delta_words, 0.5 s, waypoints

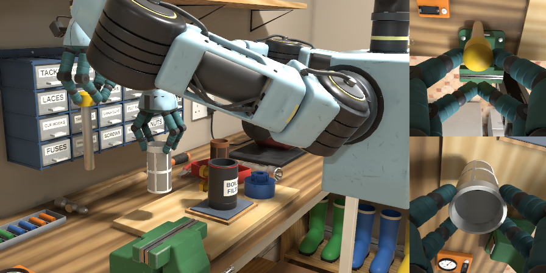R -103 273 1006, 0 100 0, 93 0 -37, 39, tips 20 -27 130, 19 28 131, -19 27 131, -19 -28 131. L -194 125 782, 0 100 1, 54 -1 84, 22, tips 19 19 131, 19 -19 131, -19 -6 127, -19 6 127. Base. Camera 474, 0 24 97, 100 -1 0

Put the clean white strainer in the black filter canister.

R right 28 up 56 away 11 ccw 75 close 15t500514497i500477493m500478493r500522493 L up 1 tipaway 0 close 15t500487495i501520492m500506497r500494497 B500500500
